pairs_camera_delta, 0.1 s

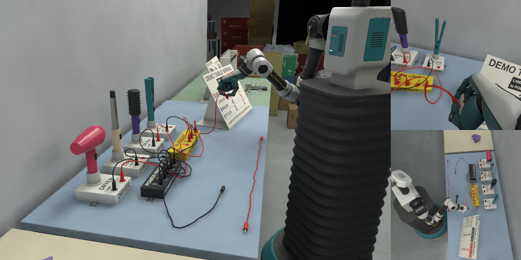R 142 -153 1558, -19 98 10, -82 -21 54, 2, tips 17 34 107, 18 57 108, 6 45 62, -10 43 56, -22 42 51. Base. Camera 1379, 0 -94 -34

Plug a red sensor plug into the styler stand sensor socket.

position x=-36 y=-12 z=-19 rotation rx=-5.9 ry=+2.5 rz=+4.9 grip=-2 thumb thumb_x=+1 thumb_y=+7 thumb_z=-3 index index_x=+1 index_y=-7 index_z=-3 middle middle_x=+0 middle_y=+0 middle_z=+0 ring ring_x=+0 ring_y=+0 ring_z=+0 little little_x=+0 little_y=+0 little_z=+0 | base forward=+0 left=+0 turn_left=+0.0
